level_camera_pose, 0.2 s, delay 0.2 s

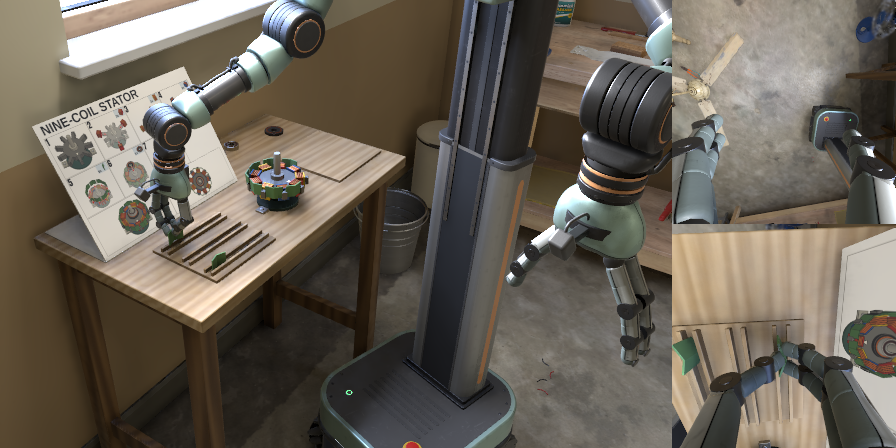R -310 777 1162, -6 100 4, -84 -7 54, 0, tips 0 -7 145, 12 5 146, -12 5 146. L 271 460 555, 0 100 0, -65 0 76, 126, tips 0 75 145, 12 -74 147, -12 -74 147. Base. Camera 835, 2 54 84, 100 -4 0
R423694541494600504416493554000t500500500i500500500m500500500 L568615389500600500435500576126t500500500i500500500m500500500 B500500500

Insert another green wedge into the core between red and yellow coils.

R430683546493600502403493521000t500513493i500490495m500490495
